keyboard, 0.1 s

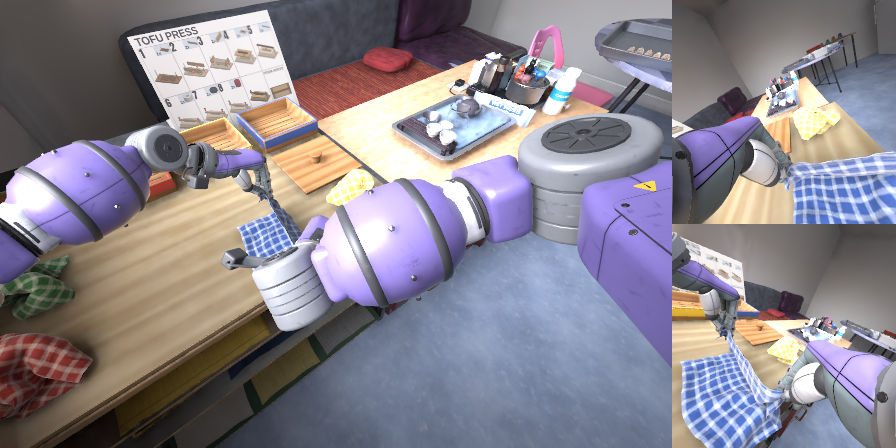R -43 438 298, -16 95 27, 43 -18 88, 0, tips 12 52 122, 22 48 125, 3 53 129, -13 47 122. L -152 439 452, 25 97 3, -62 18 -76, 0, tips 13 -47 123, 23 -50 126, 4 -44 124, -12 -47 122. Base. Head 0 50. Camera 541, 0 77 64, 100 0 0

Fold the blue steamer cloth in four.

R> a6 f4 s3 i1 L> a5 f4 s3 i1 l1
